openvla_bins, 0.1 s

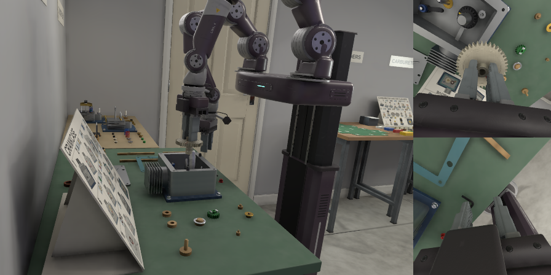R -2 44 1339, -8 97 23, 38 -18 91, 38. L -51 -4 972, -8 97 22, 68 22 -70, 19. Base. Camera 426, 8 -97 -23

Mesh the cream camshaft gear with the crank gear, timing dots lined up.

128 128 128 128 128 128 103 128 124 140 129 114 125 0 128 128 128
